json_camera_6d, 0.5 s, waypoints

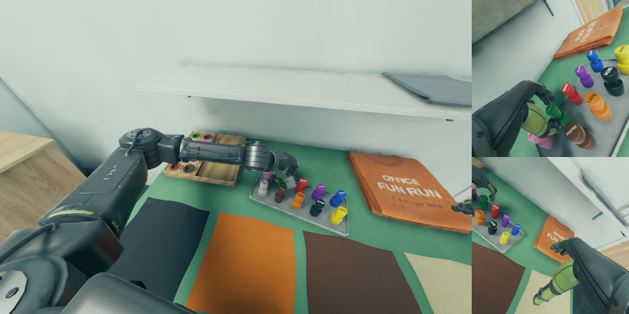R 441 140 276, 0 74 67, 31 -64 71, 96, tips 15 -12 123, 21 106 124, 4 106 125, -13 107 122, -28 104 102. L 184 72 584, 20 62 75, -78 57 -26, 44, tips 15 -17 124, 24 -77 125, 6 -76 125, -10 -40 66, -21 -39 60. Base. Head 18 42. Camera 512, 0 -74 -67
{"right": {"position": [0.441, 0.140, 0.276], "rotation": [-0.951, -0.208, 0.231, 0.311, -0.636, 0.707], "gripper": 0.096, "thumb": [0.015, -0.012, 0.123], "index": [0.021, 0.106, 0.124], "middle": [0.004, 0.106, 0.125], "ring": [-0.013, 0.107, 0.122], "little": [-0.028, 0.104, 0.102]}, "left": {"position": [0.184, 0.072, 0.584], "rotation": [0.594, 0.534, -0.602, -0.778, 0.571, -0.262], "gripper": 0.044, "thumb": [0.015, -0.017, 0.124], "index": [0.024, -0.077, 0.125], "middle": [0.006, -0.076, 0.125], "ring": [-0.010, -0.040, 0.066], "little": [-0.021, -0.039, 0.060]}, "base": [0.000, 0.000, 0.000], "head": [0.316, 0.732]}

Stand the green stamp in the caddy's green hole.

{"right": {"position": [0.441, 0.140, 0.276], "rotation": [-0.951, -0.209, 0.230, 0.311, -0.637, 0.706], "gripper": 0.096, "thumb": [0.015, -0.012, 0.123], "index": [0.021, 0.106, 0.124], "middle": [0.004, 0.106, 0.125], "ring": [-0.013, 0.107, 0.122], "little": [-0.028, 0.104, 0.102]}, "left": {"position": [0.184, 0.073, 0.585], "rotation": [0.594, 0.534, -0.602, -0.778, 0.571, -0.261], "gripper": 0.034, "thumb": [0.015, -0.022, 0.124], "index": [0.024, -0.072, 0.125], "middle": [0.006, -0.071, 0.125], "ring": [-0.010, -0.040, 0.066], "little": [-0.021, -0.039, 0.060]}, "base": [0.000, 0.000, 0.000], "head": [0.315, 0.732]}
